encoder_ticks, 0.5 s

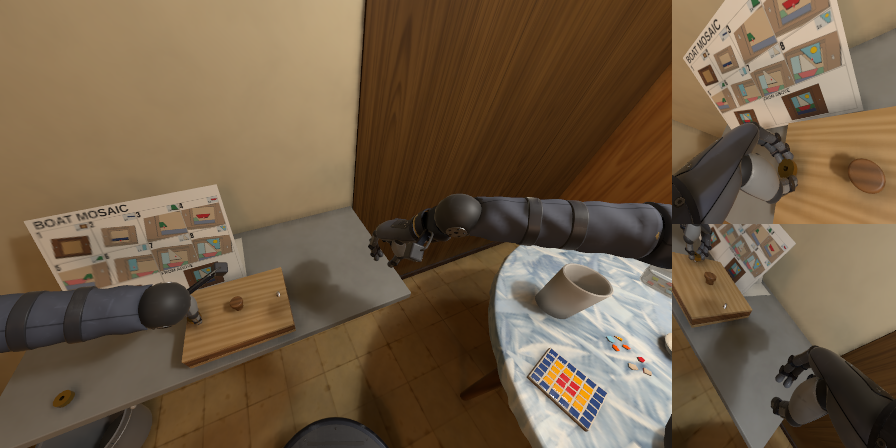R joints 101 53 -108 121 73 -45 30, 483 -124 174, 0 0 -100, 70 71 0, 21, tips 15 29 124, 24 65 125, 6 64 125, -10 40 66, -22 39 60. L joints 96 72 -128 135 36 -87 127, 391 352 72, -1 -1 -100, -62 -78 1, 21, tips 15 -26 125, 24 -61 125, 7 -63 125, -10 -43 56, -22 -42 50. Torso joints 699. Base. Camera 133 0 616, 73 0 -68, -1 -100 0
3192,2655,814,3421,2873,1541,2386,21,15,29,124,24,65,125,6,64,125,-10,40,66,-22,39,60,3137,2862,597,3582,2458,1060,3489,21,15,-26,125,24,-61,125,7,-63,125,-10,-43,56,-22,-42,50,699,0,0,2048

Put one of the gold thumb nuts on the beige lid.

3192,2654,814,3420,2874,1542,2386,21,15,29,124,24,65,125,6,65,125,-10,40,66,-21,39,60,3128,2861,596,3576,2451,1068,3491,6,16,-41,121,23,-56,124,6,-55,122,-10,-43,56,-21,-41,51,699,0,0,2048
